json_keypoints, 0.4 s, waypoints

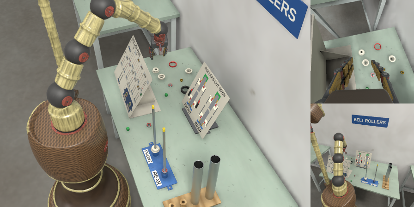R 398 571 208, -13 38 -92, 95 32 -1, 62. Base. Camera 691 -1049 1539, -13 67 -73, 99 16 -3
{"arm": {"points": [414.1, 525.4, 317.5, 359.4, 557.7, 207.8, 437.2, 583.8, 207.4]}, "base": [0.0, 0.0, 0.000]}

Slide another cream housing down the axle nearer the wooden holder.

{"arm": {"points": [383.5, 602.7, 170.3, 329.2, 636.2, 60.7, 407.0, 662.3, 60.8]}}
